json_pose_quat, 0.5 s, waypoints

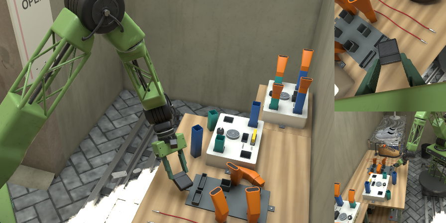R 731 -39 75, 5 -56 -83, -100 -10 0, 51. Base. Camera 239 -874 1049, 38 72 -58, 89 -46 1
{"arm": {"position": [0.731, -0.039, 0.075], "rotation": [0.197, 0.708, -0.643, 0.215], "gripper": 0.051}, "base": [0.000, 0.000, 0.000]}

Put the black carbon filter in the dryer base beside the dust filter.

{"arm": {"position": [0.791, -0.018, 0.114], "rotation": [0.129, 0.549, -0.821, 0.090], "gripper": 0.040}, "base": [0.000, 0.000, 0.001]}
